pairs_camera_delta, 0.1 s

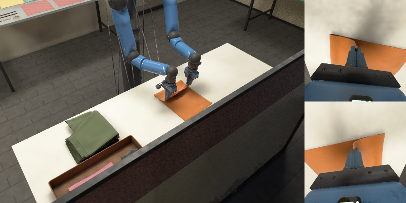R 103 -34 1742, -7 65 75, -63 -61 48, 3. L 262 -133 1846, -6 66 75, 63 61 -48, 6. Base. Camera 1246, 0 -72 -69

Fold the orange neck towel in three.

R: position x=+5 y=+18 z=+7 rotation rx=+1.5 ry=-1.0 rz=+1.1 grip=-3 | L: position x=+6 y=+18 z=+7 rotation rx=+1.5 ry=-0.7 rz=+0.7 grip=+2 | base forward=+0 left=+0 turn_left=+0.0
